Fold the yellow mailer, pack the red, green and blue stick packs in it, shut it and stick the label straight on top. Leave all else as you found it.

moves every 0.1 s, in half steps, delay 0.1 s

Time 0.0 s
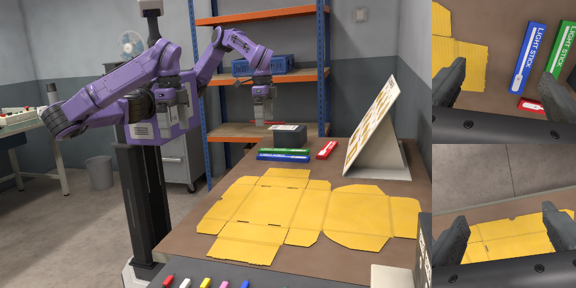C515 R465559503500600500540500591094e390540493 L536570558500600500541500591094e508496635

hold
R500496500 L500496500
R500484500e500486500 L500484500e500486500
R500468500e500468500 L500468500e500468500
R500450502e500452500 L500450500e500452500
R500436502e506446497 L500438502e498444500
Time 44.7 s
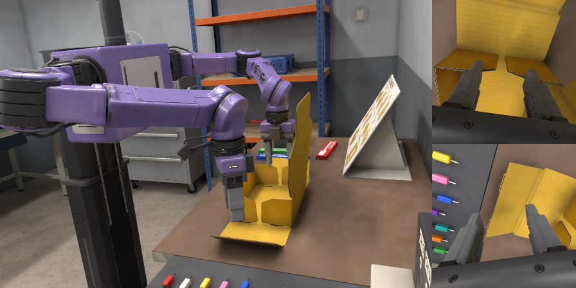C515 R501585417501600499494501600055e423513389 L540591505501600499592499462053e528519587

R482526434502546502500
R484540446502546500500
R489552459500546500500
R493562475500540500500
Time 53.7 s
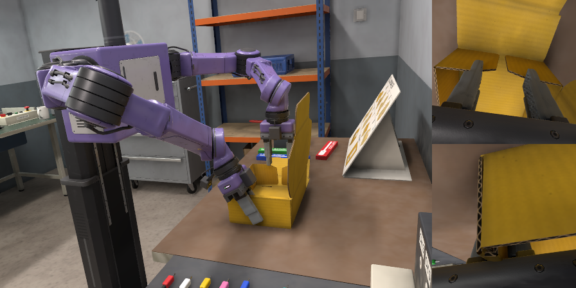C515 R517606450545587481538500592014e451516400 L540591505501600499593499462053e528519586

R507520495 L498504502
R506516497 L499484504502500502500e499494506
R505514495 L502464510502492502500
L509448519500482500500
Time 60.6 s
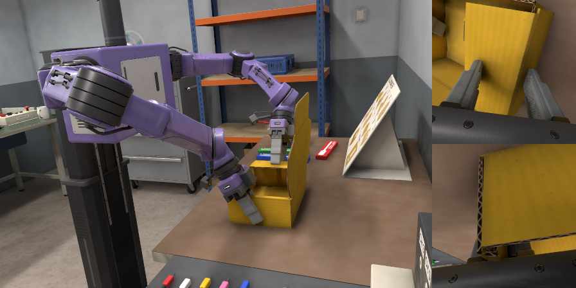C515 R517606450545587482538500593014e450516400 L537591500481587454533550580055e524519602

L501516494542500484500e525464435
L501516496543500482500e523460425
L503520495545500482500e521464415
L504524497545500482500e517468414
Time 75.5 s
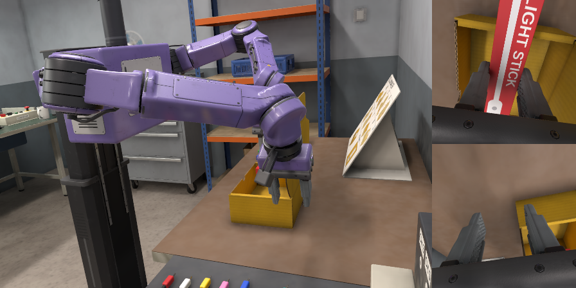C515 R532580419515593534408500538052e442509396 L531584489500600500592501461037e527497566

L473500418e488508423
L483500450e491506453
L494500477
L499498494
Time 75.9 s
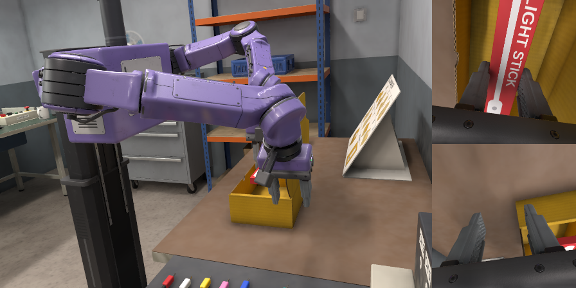C515 R532580419515593534408500538052e442509396 L527584478499600500593501462037e525498556

hold
hold
hold
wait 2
L502500502
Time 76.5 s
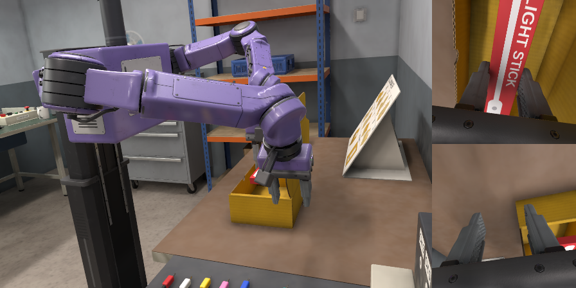C515 R532580419515593534408500538052e442509396 L527583478500600500593500462037e525498556

hold
hold
hold
L504520499500498500500
L506544499500496500500
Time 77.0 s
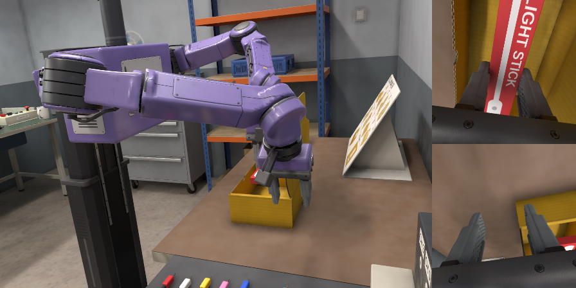C515 R532580419515593534408500538052e442509396 L527584478500600499593500462037e525498556

L506576499
L502594498e504556477
L502596500e503556481
L500584500e501552486
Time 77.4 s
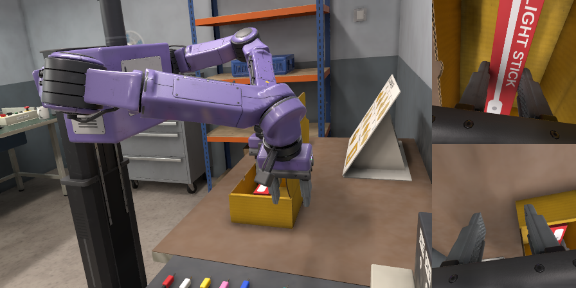C515 R532580419515593534408500538052e442509396 L528598477499600500593501464037e526506553

L500564500500500498500e499542486
L500546500
L498526500
hold
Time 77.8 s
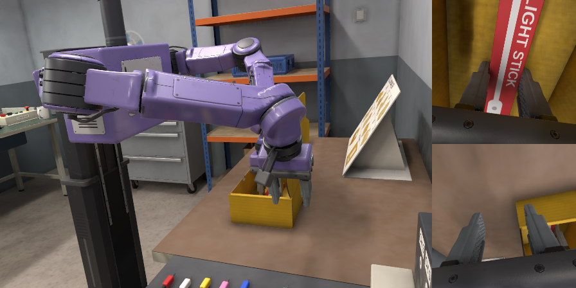C515 R532580419515593534408500538052e442509396 L528607477500600500593500464037e526511551

hold
hold
hold
L500500500500500500515
hold
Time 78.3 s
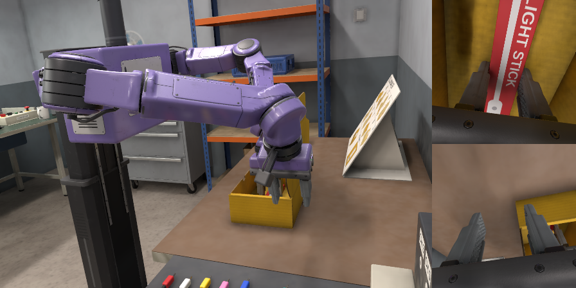C515 R532580419515593534408500538052e442509396 L528607478500600500593500464048e526512551

hold
hold
L500488500
L500468500
L505444515500506500500
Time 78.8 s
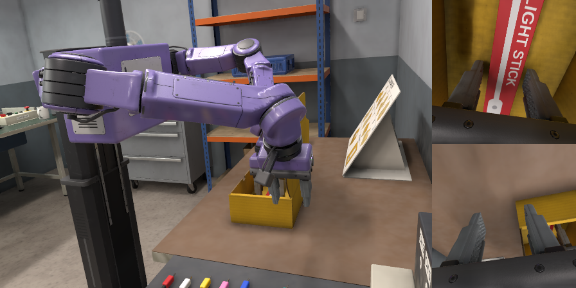C515 R532580419515593534408500538052e442509396 L528606477500600500593500464052e526510551

L510428543500518500500
L519424574500530500500e515456585
L524430597500540500500e514460611
L528438611500546502500e510472620
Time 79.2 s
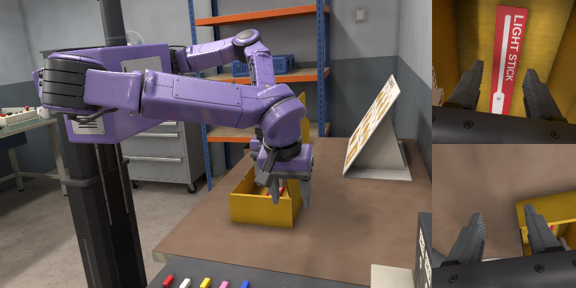C515 R532580419515593535408500538052e442509396 L531594487500600500587499451052e528503563

L529440615500548502500e500474626
L529442615502548502500e492480625
L527442617502548500500e484486623
L529442617502550500500e475490622
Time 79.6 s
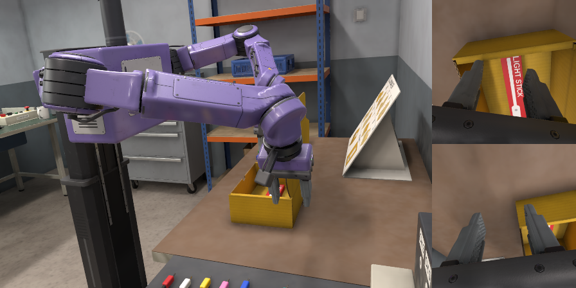C515 R532580419515593535408500538052e442509396 L535584506500600499571500430052e527499584

L530442619502550500500e467494622
L529448617502550500500e461504619
L529458617502548500500
L528476619502548502500
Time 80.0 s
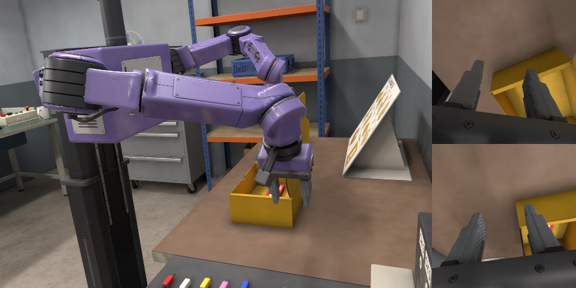C515 R532580419515593535408500538052e442509396 L540575525500600499548499412052e521499604

L530496619502548502500
L530518621502550502500
L530534621502548500500
L530544623500548500500
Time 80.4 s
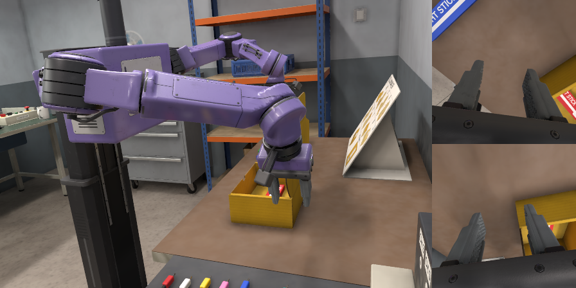C515 R532580419515593535408500538052e442509396 L545576544500600500522500402052e512504620

L530548621500548500500
L530548621502548500500
L528548619502548500500
L530546619502548500500
